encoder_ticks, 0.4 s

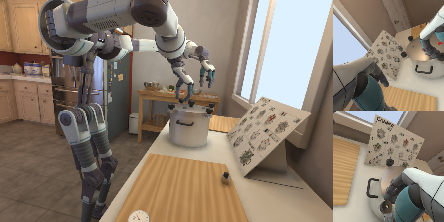R joints 106 21 -106 115 70 -92 127, 556 52 1075, -15 8 -98, 83 -53 -18, 29, tips 12 33 152, 35 81 154, 9 84 154. L joints 116 59 -113 101 108 -45 -18, 691 253 1150, -1 0 -100, -62 78 0, 37, tips 21 -19 154, 21 -97 155, 9 -55 93. Torso joints 561. Base. Camera 646 -895 1213, -18 96 -24, 98 20 8
3255,2289,848,3355,2841,1001,3494,29,12,33,152,35,81,154,9,84,154,3368,2720,759,3193,3281,1540,1847,37,21,-19,154,21,-97,155,9,-55,93,561,0,0,2048

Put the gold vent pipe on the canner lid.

3297,2337,860,3384,2874,988,3473,40,21,28,153,33,89,154,9,88,154,3370,2720,759,3194,3279,1540,1850,36,21,-19,154,21,-96,155,9,-54,93,561,0,0,2048
